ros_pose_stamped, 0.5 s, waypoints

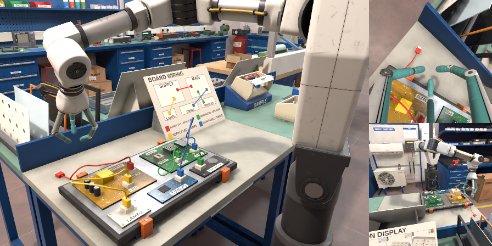R 674 -1 1008, 39 -31 -87, -20 -95 25, 29, tips 0 -21 199, 18 11 199, -18 11 199. Base. Camera 35 580 1377, 39 -84 -37, -90 -43 2
pose: {position: {x: 0.6738, y: -0.0013, z: 1.0080}, orientation: {x: 0.964, y: -0.072, z: 0.214, w: 0.144}}
gripper: {position: 0.0293}
thumb: {thumb_x: 0.0000, thumb_y: -0.0212, thumb_z: 0.1990}
index: {index_x: 0.0179, index_y: 0.0107, index_z: 0.1995}
middle: {middle_x: -0.0182, middle_y: 0.0106, middle_z: 0.1990}
base: {forward: 0.0000, left: 0.0000, turn_left: 0.000}

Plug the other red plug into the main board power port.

pose: {position: {x: 0.7319, y: 0.0138, z: 0.8893}, orientation: {x: 0.917, y: 0.167, z: 0.341, w: 0.122}}
gripper: {position: 0.0291}
thumb: {thumb_x: 0.0000, thumb_y: -0.0209, thumb_z: 0.1990}
index: {index_x: 0.0177, index_y: 0.0105, index_z: 0.1992}
middle: {middle_x: -0.0183, middle_y: 0.0106, middle_z: 0.1989}
